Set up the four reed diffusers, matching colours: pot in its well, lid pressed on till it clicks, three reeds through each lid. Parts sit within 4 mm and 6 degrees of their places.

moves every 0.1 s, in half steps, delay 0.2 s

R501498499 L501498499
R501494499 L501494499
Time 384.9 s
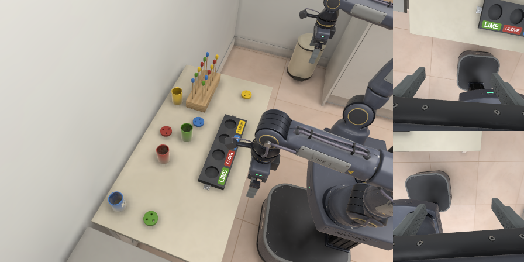C554 R620680480500600500527500596110e688627442 L543683339500600500527500596110e615628307

R501484499e500486500 L503484500e500484500
R503470500e500468500 L503470500e500468500
R503458500e500458500 L503456500e500458500
R503448500e500458500 L501446499e500458500
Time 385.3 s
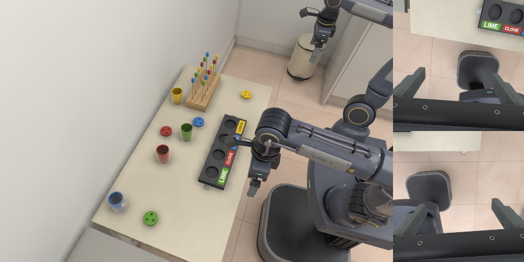C554 R620677480500600500527500596110e688624442 L543680339500600500527500596110e615625308

R501448499e500458500 L501448499e500458500
R503454497e500458500 L501456499e500458500
R501458499e500458500 L503460500e500458500
R503456500e500458500 L503456500e500458500
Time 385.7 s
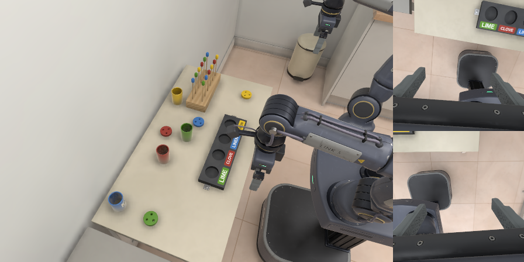C554 R620667480500600500527500596110e688615442 L543669339500600500527500596110e615616308

R503458500e500458500 L503458497e501458499
R501460499e501458499 L503460497e501458499
R501456499e500458500 L501456499e500458500
R503458500e500460500 L503458500e500458500
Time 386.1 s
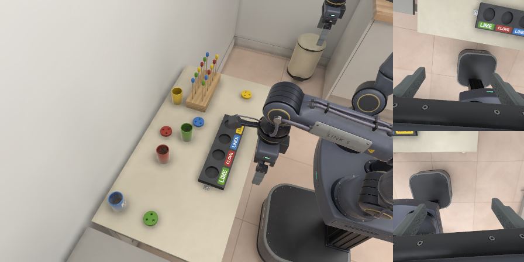C554 R620657480500600500527500596110e688606442 L543660339500600500527500596110e615606307

R503466500e501460499 L503466500e500460500
R503476497e501462499 L501474499e501462499
R503490497
hold
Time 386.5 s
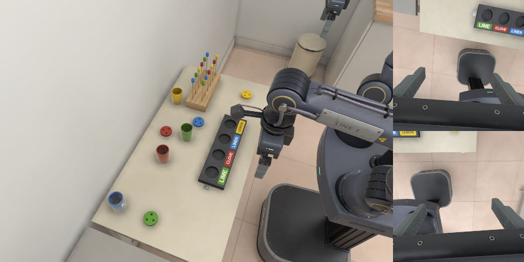C554 R620650480500600500527500596110e688597442 L543653339500600500527500596110e615598307

hold
hold
hold
B501500500
L503498500 B508502498
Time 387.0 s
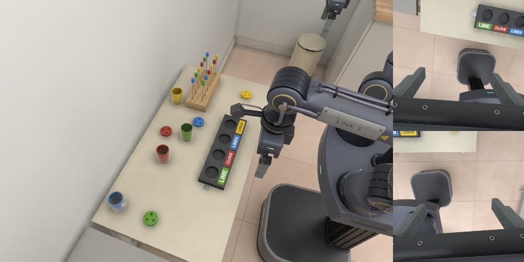C554 R620650480500600500527500596110e688596442 L543653339500600500527500596110e615597307

B520506495
B534510492
B546513490
B555515488
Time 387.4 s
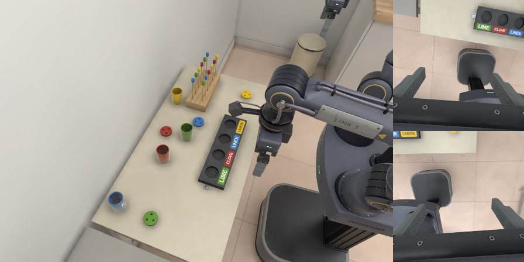C554 R616650481500600500528500596110e681596441 L538652340500600500528500596110e606597308

B558516487
B559517487
B556516488
B549514489
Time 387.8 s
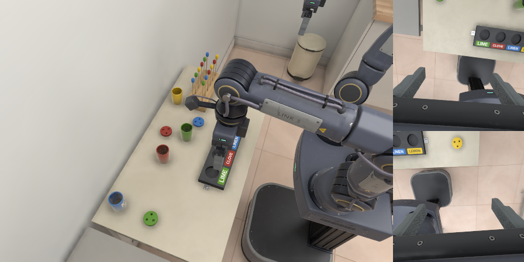C554 R595650482500600500531500595110e658596441 L512653345500600500532500595110e578597311

B540511491
B529508493
B515504497
hold
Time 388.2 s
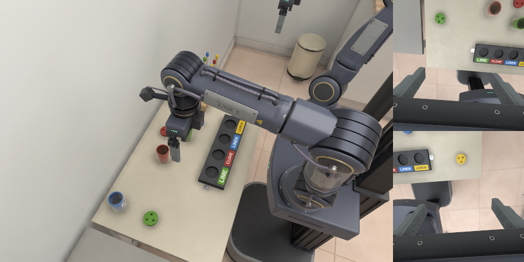C554 R577650485500600500534500594110e642597441 L490653349501600500534500594110e558597313

hold
hold
hold
hold
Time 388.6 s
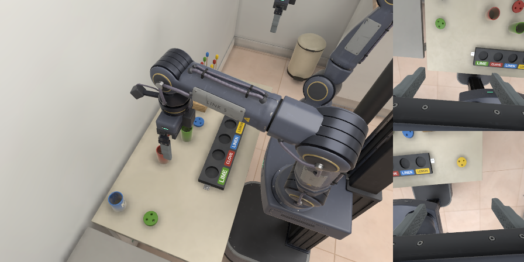C554 R576650485500600500535500594110e641597441 L489652350500600500535500594110e557597313

hold
hold
R501500499500500500460 L503500500500500500460
R483504499500502500500 L498506507
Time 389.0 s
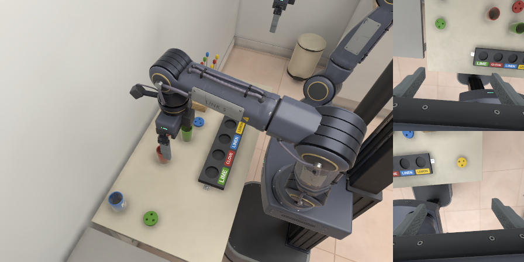C554 R575650485500600500534500594110e640596441 L488653350500600500535500594110e557597313

R460510499500504500500 L494514517
R438528498500506500500 L491532528
R421546497500508500500 L486550535
R415554497500510500500 L485560539
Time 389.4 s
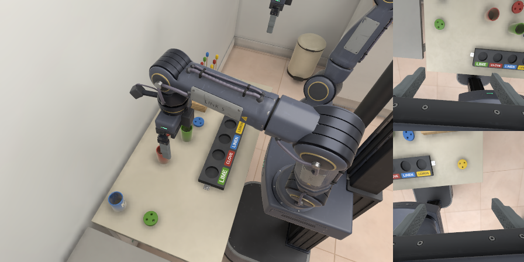C554 R570652485500600500536500593102e635596446 L487655353500600500535500594102e554598315

R417556496501510501500 L485562539
R417558496500510503500 L486564538
R417558496500510503500 L486564538
R418558497501510501500 L486566538
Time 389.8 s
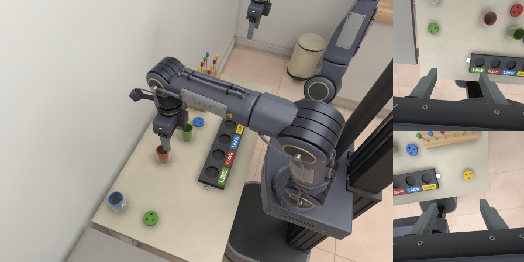C554 R551664484501600500543500590070e621597457 L483669361501600499535500594070e547600320

R415560497501510501500 L486568538
R417558499501510501500 L485564536
R417558496500510500500 L485564536
R419558496499508501500 L486566538
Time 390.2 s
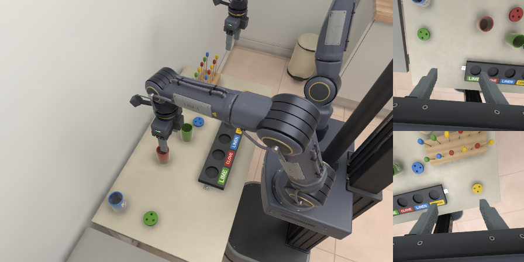C554 R532677484500600500550500587070e604602466 L479683370501600499535500594070e539603326

R418558497500510503500 L486566538501500501500
R418558497501510501500 L486564538
R414560496501510501500 L486566538
R415562497501510501500 L485568539
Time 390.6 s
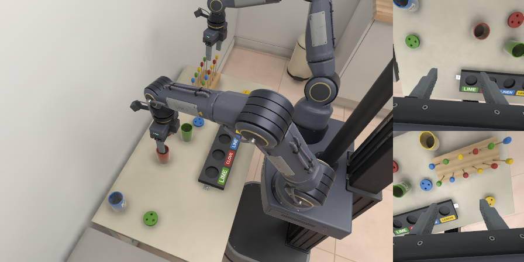C554 R514690484500600500556500583070e586610471 L476698378500600500535500594070e531608334

R421562497501510501500 L486566538
R425566496499510501500 L486566538
R429570498499508501500 L485564536
R435578498501508501500 L486566538
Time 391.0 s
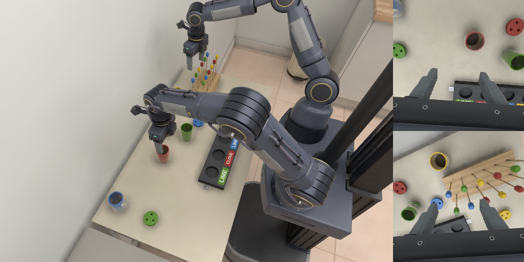C554 R496704483500600500562500578070e568623472 L472713387500600500535500594070e522616342

R441584498501510501500 L486566535
R453590497501510501500 L488566531
R468588498501510501500e458574501 L489560527
R482574498e472560505 L495548518
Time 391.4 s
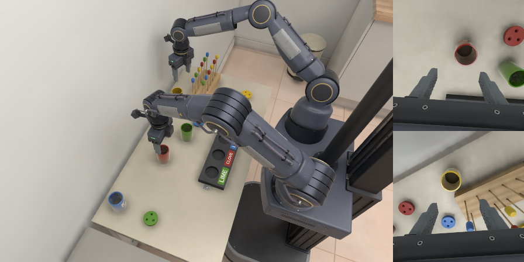C554 R482722483501600500568500574070e554638470 L469727395500600500535500594070e516626351

R494554500501504501500 L498532507
R500526500 L500514500
hold
hold
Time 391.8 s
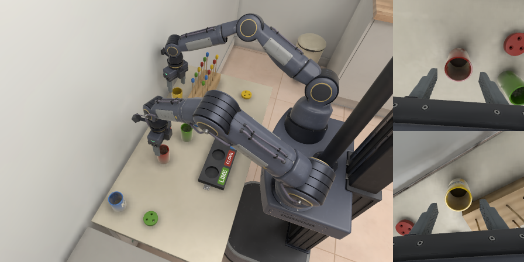C554 R478737482500600500571500571070e550647471 L467737398500600500535500594070e513631354

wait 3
R503496497 L504498499
hold
hold
L501498499
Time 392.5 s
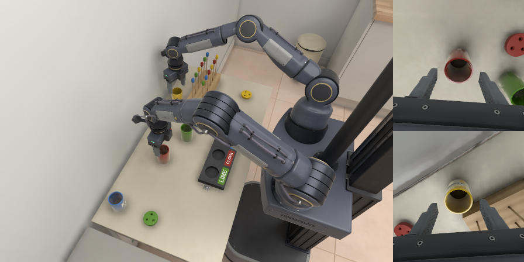C554 R478737483500600500571500571070e550647471 L468737398500600500535500594070e513631354

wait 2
R504506499 L501506499
R504518499 L501518499
R503532500 L500532497
R500540500 L500540497
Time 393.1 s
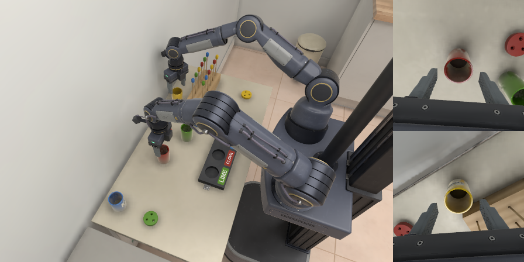C554 R478739482500600500571500571070e550648471 L468739398500600500535500594070e513632355

R500536500 L501538499
R500524500 L501526499
R503512500 L501510499
R504502499499502501500
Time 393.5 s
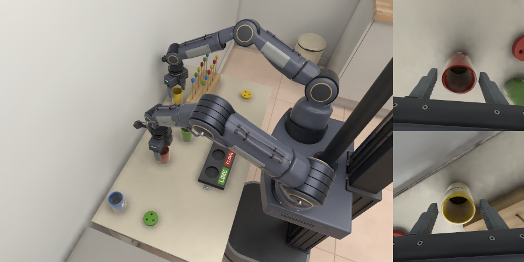C554 R478746483500600500571500571070e548652471 L467746398500600500535500594070e510636356

L503498500
R501498499500500500500
hold
hold
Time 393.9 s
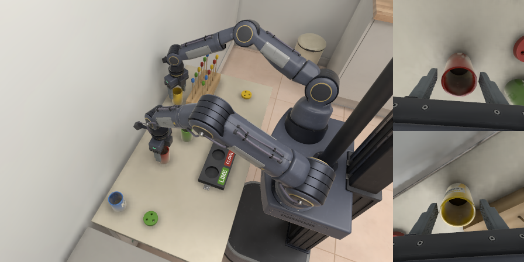C554 R478747483500600500571500570070e548652471 L467747398500600500535500594070e510636357

L501498499500498500479
hold
hold
hold
hold
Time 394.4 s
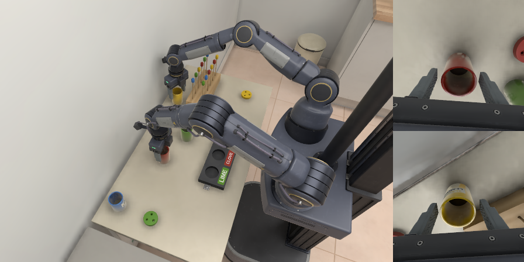C554 R478747483500600500571500570070e548653471 L467747398500600500534500594068e510636357

hold
L503496497
L511482498
L524466499
L557462502
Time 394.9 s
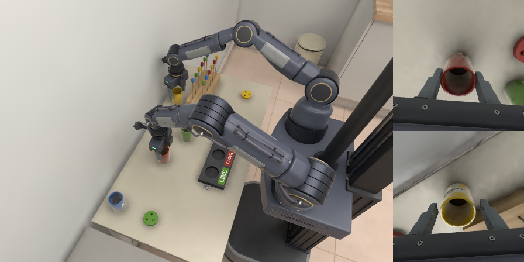C554 R478747483500600500571500570070e548653471 L468746398500600500534500594053e511635356

L589464504500502500500
L606470505
L610474506
R501498499 L609478505
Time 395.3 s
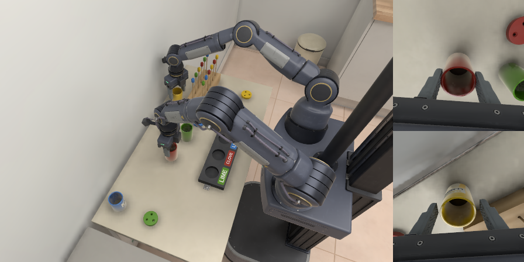C554 R478747483500600500571500570070e548653471 L481739399500600500535500594053e519623356

L610478504e547458503
L607478504e545462504
L607480504e548464507
L600486505e546472514
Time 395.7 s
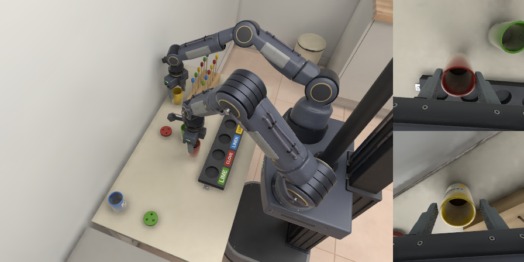C554 R478747483500600500571500570070e548653471 L505735400500600500535500594053e530613357

L588498503e536482518
L558514503e519498523
L525524501e501510524
L507518499e492512515
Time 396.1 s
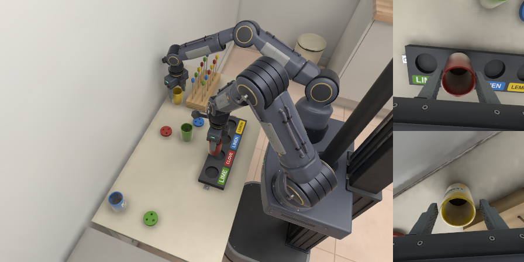C554 R478747483500600500571500570070e548653471 L525733401500600500535500594053e539609361

L503506497e494504505
Le497502500
L501498499
L501500499
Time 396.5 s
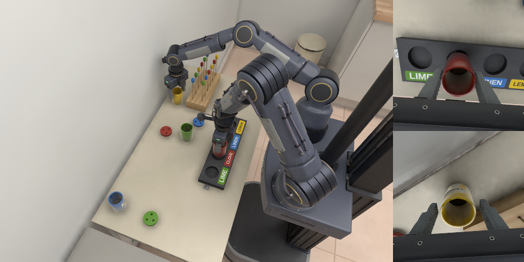C554 R478747483500600500571500570070e548653471 L526736401500600500535500594053e538610363

L501508499
L503518497
L501526499
L500530497
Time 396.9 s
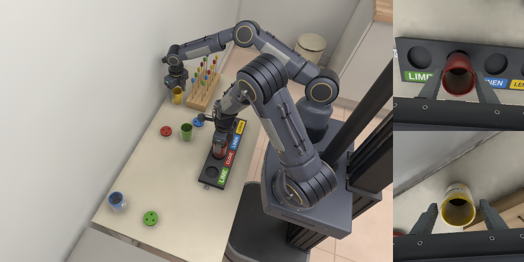C554 R478747483500600500571500570070e548653471 L527739401500600500535500594053e537611364

L500528497
L501520499
L501510499
hold
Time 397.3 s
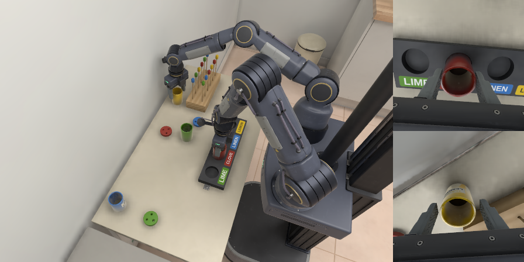C554 R478747483500600500571500570070e548653471 L527745401500600500535500594053e536615369

hold
hold
R501498499500500500479 L501500499500500500517
hold
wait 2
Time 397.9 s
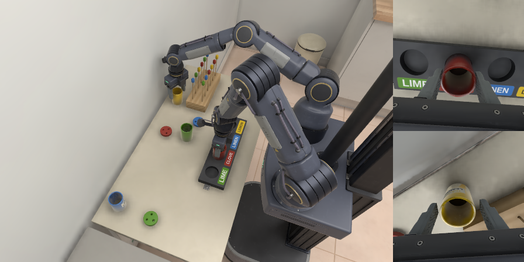C554 R478747483500600500571500570070e548653471 L526745401500600500535500594062e536615369

hold
hold
R503494497 L501496499
R503472497500498500500 L501478499
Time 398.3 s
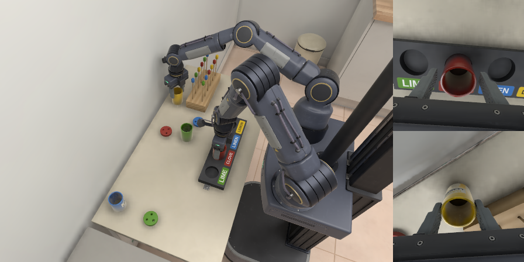C554 R478747483500600500571500570054e548653471 L526745401500600500535500594070e536615369

R503446497500496500500 L500456497
R504414496500494500500 L490436493
R506396495500492500500 L475428482
R507384493500490500500 L450442467
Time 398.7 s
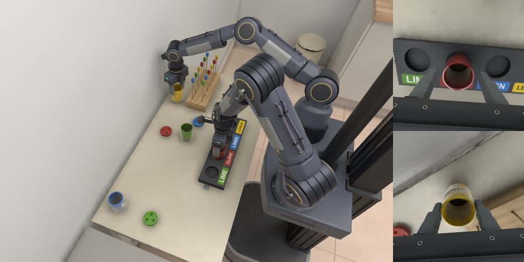C554 R479737483500600500569500572054e550647471 L526737401500600500535500594070e538610363

R512388492500490500500 L428468455
R517388489500490500500 L414488449
R526394484500490500500 L414498449
R542404474500490500500 L415502448
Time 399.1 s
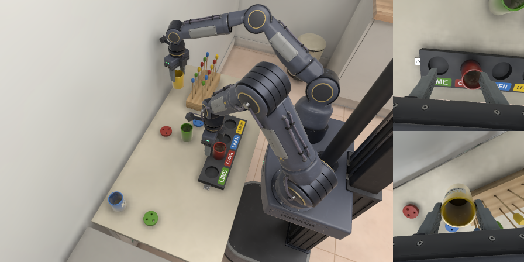C554 R481713481500600500564500577054e556634469 L511729392500600500535500594070e534608350

R556422464500490500500 L415504448
R574458453500492500500e564440501 L415504448
R587492446499492499500 L415504451
R592508444499490499500 L415502451
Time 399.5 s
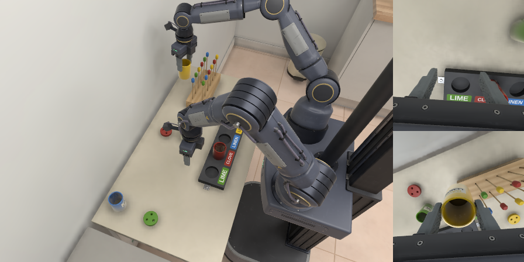C554 R492697474499600500558500582054e569619468 L492729381501600500535500594070e527612342

R595510441500490500500 L414502449
R597510440500490500500 L415502448
R597508440499490499500 L417502449
R594508439499490499500 L415502451
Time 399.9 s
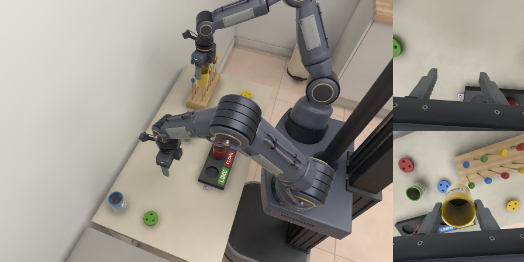C554 R512699462499600500552500586054e585608466 L473730370501600500535500594070e520618336

R595514441500490497500 L411504449
R590528444501490499500 L414504449
R581548449500490500500 L414504449
R561572462499490499500 L415502451500500503500
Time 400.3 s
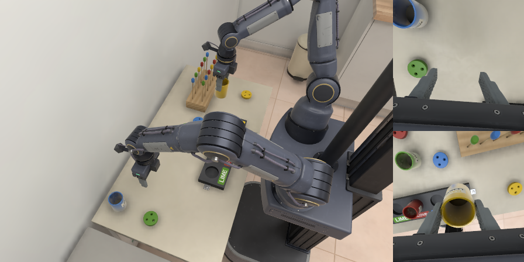C554 R532703449500600501545500589054e597602462 L455731359501600500535500594070e512627332

R543594476499490499500 L414504449
R526606484500490500500e430530519 L417508452
R516604491500492500500e419540516 L426514457
R507586496500494500500 L451522472
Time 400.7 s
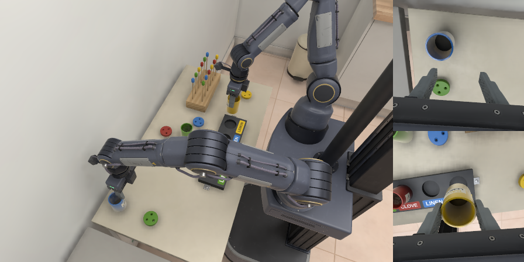C554 R542722443500600500538500592054e590605464 L436733349500600500535500594070e505640330

R504560499499496501500 L478526485
R504530499 L493514496
hold
hold
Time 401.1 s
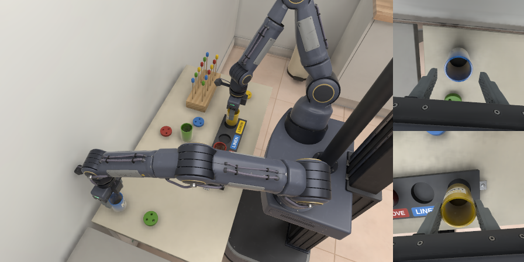C554 R543736442500600499536501593054e578611464 L429737345500600500535500594070e501649330

R501498501 L503498500
hold
hold
hold
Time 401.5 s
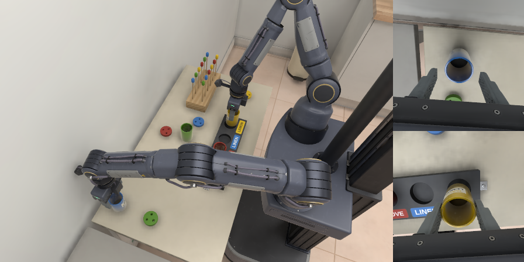C554 R543736443500600499535501593054e578611464 L429737345500600500535500594070e501649330

R501500501
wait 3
R499508501500498500500 L501506499
R497518503 L501518499
R499526501 L501532499
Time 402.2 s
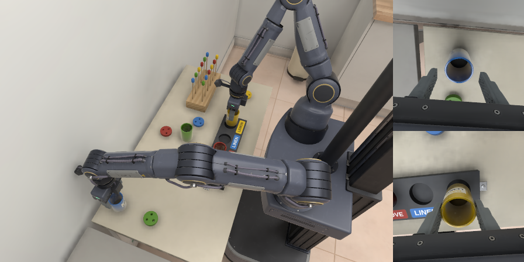C554 R543737443500600500535501594054e577611465 L429737345500600500535500594070e501650330

R501530501 L501540501
R503526500 L501534501
R503520500 L501524501
R503510500 L501510501
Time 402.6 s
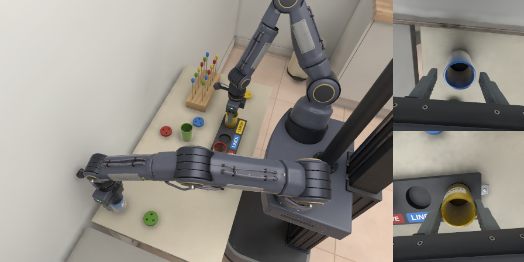C554 R542743443500600499535501594054e571615464 L429745345500600500535500594070e499654330

L503502500
hold
hold
R503502500501500499517 L503498500500500500479
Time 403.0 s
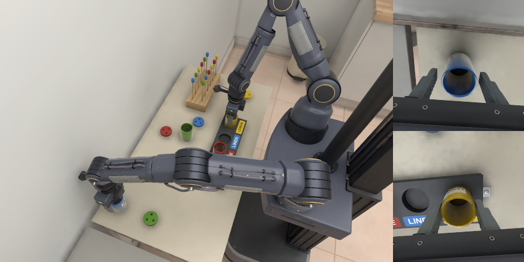C554 R542745443500600499535501594054e570615464 L429747345500600500535500594070e499655330

hold
R503500500500500500500
hold
hold
hold
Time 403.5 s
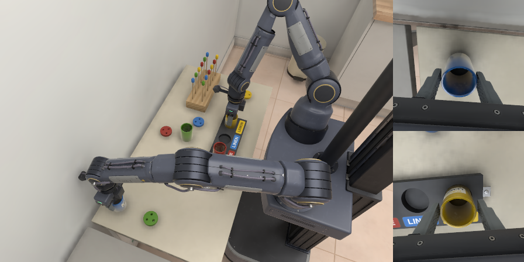C554 R542745443500600500535500594071e570616463 L429747345500600500535500594053e499655330

L504496502500500500495
R501488499 L512482507
R501474499 L528466518
R503458500499504501500 L554458537
R506446503500510500500 L576460555
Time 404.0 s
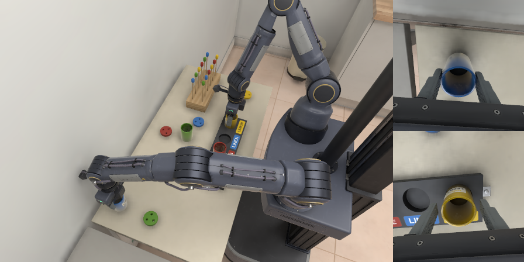C554 R542742443500600500535500594071e572614464 L431744347500600500535500594054e500650330

R507442510500516500500 L588464565e535422511
R509444516500522500500 L593468567
R516460529500524500500 L591474565
R521476543500524500500 L593474567
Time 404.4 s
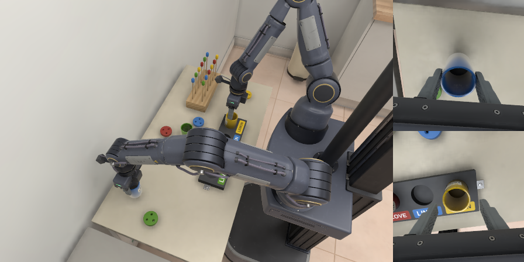C554 R543731445500600500545500589071e583608464 L448737359499600500535500594054e508633333

R525496550500522500500 L588474565
R528510553500524500500 L591474568
R528518553500526500500 L591476565
R527522552500526500500 L591474565
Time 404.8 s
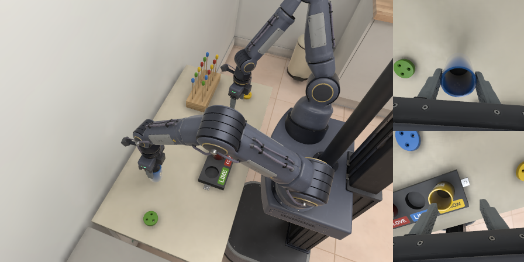C554 R548729455500600500560501580071e591606467 L468732374499600500535500594054e516622339

R527522552500524500500 L590474564
R527524552501524499500e505512523 L591476565
R527524552501526499500 L591476565
R527524552500526500500 L593474567
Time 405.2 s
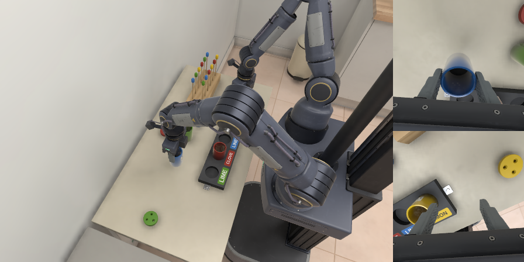C554 R553734466500600499574500567071e593608470 L487727388499600500535501594054e525614345

R527522552501526501500 L591474565
R525522550501524501500 L590476564
R527522552500524500500 L591480565
R527522552500526500500 L591486565
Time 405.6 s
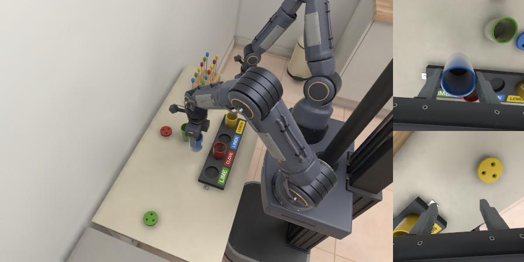C554 R558739478500600500585500552071e594610475 L506722402499600500535500594054e534609353

R525524550503526500500 L591498565
R524526546501524499500 L587514561
R521528543500522500500 L576542552
R520530536500520500500 L560566540
